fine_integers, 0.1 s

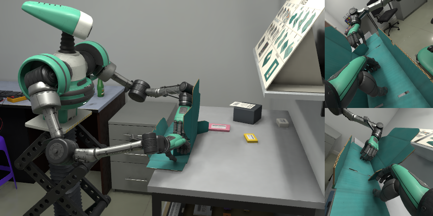R 556 -148 29, 19 46 -87, 31 81 50, 26, tips 15 26 124, 21 67 125, 4 67 126, -13 68 121, -28 70 109. L 517 68 17, -4 0 -100, -3 100 0, 62, tips 15 -8 125, 21 -85 125, 4 -84 125, -13 -86 122, -28 -88 109. Base. Camera 824 -1422 636, -24 92 -30, 97 25 -1
55642,-14820,2881,5407,28852,7689,2590,1470,2623,12428,2114,6721,12523,400,6706,12551,-1259,6768,12143,-2781,7000,10944,51740,6794,1717,391,-31032,45,6177,1523,-809,12450,2111,-8547,12549,423,-8425,12457,-1252,-8585,12164,-2770,-8841,10905,0,0,0

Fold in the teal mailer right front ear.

54273,-12533,2864,7646,27966,7443,2603,1459,2620,12456,2112,6728,12521,402,6725,12558,-1260,6752,12145,-2772,6984,10943,51725,6983,1115,460,-30954,-150,6363,1535,-842,12455,2165,-8605,12547,331,-8620,12631,-1255,-8567,12164,-2781,-8843,10905,2,-8,0
